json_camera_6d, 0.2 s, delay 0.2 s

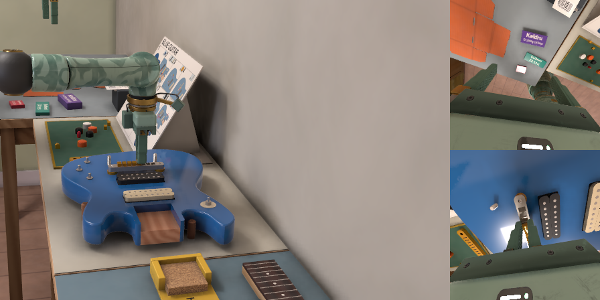R -200 16 1495, -6 94 34, 30 34 -89, 12. L -587 -444 2097, -7 94 34, 47 33 -82, 110. Base. Camera 627, 7 -94 -34
{"right": {"position": [-0.200, 0.016, 1.495], "rotation": [0.951, -0.046, 0.306, 0.303, 0.342, -0.889], "gripper": 0.012}, "left": {"position": [-0.587, -0.444, 2.097], "rotation": [0.881, -0.103, 0.462, 0.469, 0.329, -0.819], "gripper": 0.110}, "base": [0.000, 0.000, 0.000]}

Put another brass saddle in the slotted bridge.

{"right": {"position": [-0.197, 0.012, 1.494], "rotation": [0.951, -0.042, 0.307, 0.302, 0.341, -0.890], "gripper": 0.009}, "left": {"position": [-0.586, -0.444, 2.097], "rotation": [0.880, -0.104, 0.463, 0.469, 0.330, -0.819], "gripper": 0.110}, "base": [0.000, 0.000, 0.000]}
